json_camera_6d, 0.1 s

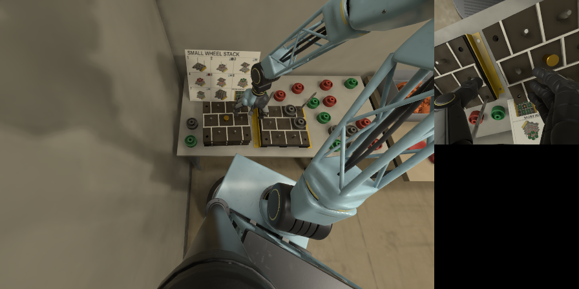R 175 -171 800, 0 33 95, -92 -36 12, 100, tips 0 -62 176, 30 61 178, 0 61 178, -30 61 178. Base. Camera 868, 0 -33 -94
{"arm": {"position": [0.175, -0.171, 0.800], "rotation": [-0.383, 0.873, -0.302, -0.924, -0.363, 0.120], "gripper": 0.100, "thumb": [0.000, -0.062, 0.176], "index": [0.030, 0.061, 0.178], "middle": [0.000, 0.061, 0.178], "ring": [-0.030, 0.061, 0.178]}, "base": [0.000, 0.000, 0.000]}

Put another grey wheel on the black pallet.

{"arm": {"position": [0.123, -0.174, 0.794], "rotation": [-0.470, 0.834, -0.289, -0.883, -0.445, 0.149], "gripper": 0.100, "thumb": [0.000, -0.063, 0.176], "index": [0.030, 0.061, 0.178], "middle": [0.000, 0.060, 0.178], "ring": [-0.030, 0.061, 0.178]}, "base": [0.000, 0.000, 0.000]}
